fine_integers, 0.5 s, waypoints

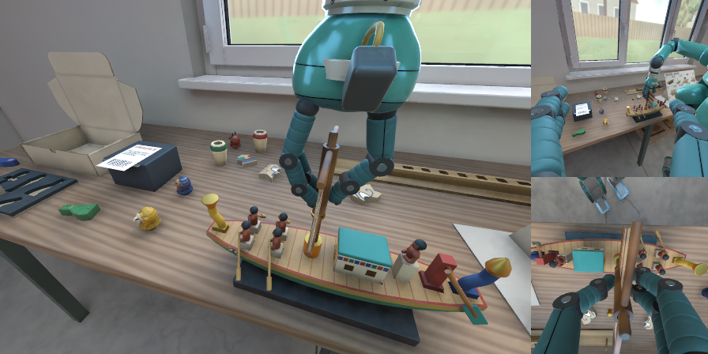R 337 -151 162, 2 3 -100, 53 85 3, 4, tips 0 -13 146, 12 10 147, -12 7 147. L 278 354 433, 50 -86 -11, -86 -51 -1, 126, tips 0 75 145, 12 -74 147, -12 -74 147. Base. Head -20 33. Camera 191 -30 293, 79 -29 -54, -34 -94 0
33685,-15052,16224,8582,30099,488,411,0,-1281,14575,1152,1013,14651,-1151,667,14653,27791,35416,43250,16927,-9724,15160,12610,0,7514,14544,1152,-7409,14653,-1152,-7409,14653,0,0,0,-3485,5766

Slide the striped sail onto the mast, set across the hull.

33758,-15100,16017,8610,30074,499,714,0,-1473,14550,1152,1241,14579,-1151,876,14590,27823,35357,43240,16952,-9749,15133,12610,0,7516,14544,1151,-7410,14652,-1151,-7410,14652,-6,-11,-1,-3475,5764
